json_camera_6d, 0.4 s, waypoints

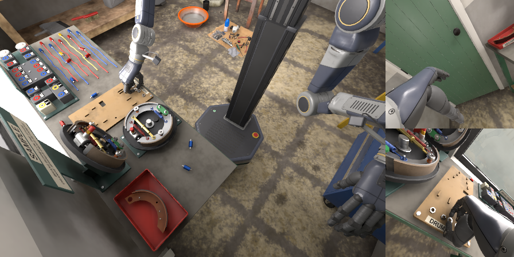R -259 -173 822, -2 48 88, -70 62 -36, 4, tips 17 33 106, 18 60 108, 6 44 65, -10 41 58, -21 41 53. L 357 186 449, -19 66 72, 55 -53 64, 96, tips 15 12 123, 21 -106 124, 4 -106 125, -13 -107 122, -28 -104 102. Base. Camera 640, 2 -48 -88
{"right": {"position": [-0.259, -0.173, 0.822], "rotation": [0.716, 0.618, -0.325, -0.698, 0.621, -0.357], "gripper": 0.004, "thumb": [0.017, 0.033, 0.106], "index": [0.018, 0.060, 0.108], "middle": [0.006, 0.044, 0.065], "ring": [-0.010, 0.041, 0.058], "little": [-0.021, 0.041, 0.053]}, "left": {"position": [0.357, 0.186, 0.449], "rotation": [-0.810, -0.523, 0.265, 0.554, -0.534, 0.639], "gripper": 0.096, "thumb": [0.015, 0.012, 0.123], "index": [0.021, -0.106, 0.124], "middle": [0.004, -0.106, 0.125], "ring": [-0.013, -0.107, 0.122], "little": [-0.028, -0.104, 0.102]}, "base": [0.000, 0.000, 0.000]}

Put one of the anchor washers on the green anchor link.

{"right": {"position": [-0.259, -0.178, 0.813], "rotation": [0.717, 0.615, -0.328, -0.697, 0.625, -0.352], "gripper": 0.000, "thumb": [0.018, 0.035, 0.105], "index": [0.019, 0.057, 0.106], "middle": [0.006, 0.045, 0.065], "ring": [-0.011, 0.042, 0.058], "little": [-0.021, 0.041, 0.052]}, "left": {"position": [0.357, 0.186, 0.449], "rotation": [-0.810, -0.520, 0.271, 0.556, -0.535, 0.637], "gripper": 0.096, "thumb": [0.015, 0.012, 0.123], "index": [0.021, -0.106, 0.124], "middle": [0.004, -0.106, 0.125], "ring": [-0.013, -0.107, 0.122], "little": [-0.028, -0.104, 0.102]}, "base": [0.000, 0.000, 0.000]}
